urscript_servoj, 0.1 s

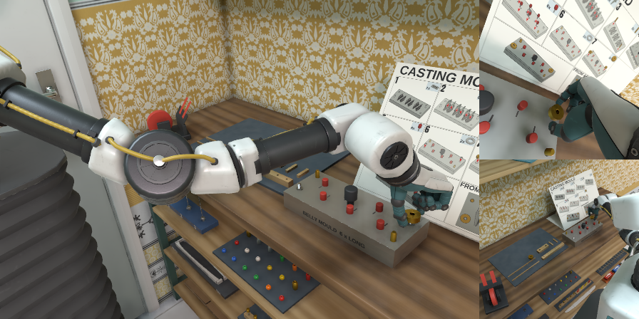R joints 36 51 51 47 -55 -10, 500 -690 66, 5 -1 -100, 93 -37 5, 19, tips 13 24 124, 17 71 126, 6 44 72, -10 40 66, -21 40 59. Torso joints 332. Base. Camera -99 -854 522, 63 61 -48, 65 -75 -10
servoj([0.6237, 0.8854, 0.8830, 0.8191, -0.9619, -0.1684])
rq_move(205)
set_thumb([0.013, 0.024, 0.124])
set_index([0.017, 0.071, 0.126])
set_middle([0.006, 0.044, 0.072])
set_ring([-0.010, 0.040, 0.066])
set_little([-0.021, 0.040, 0.059])
set_torso([0.332])
set_base([0.000, 0.000, 0.0000])

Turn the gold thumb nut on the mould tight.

rq_move(224)
set_thumb([-0.003, 0.030, 0.124])
set_index([0.032, 0.065, 0.126])
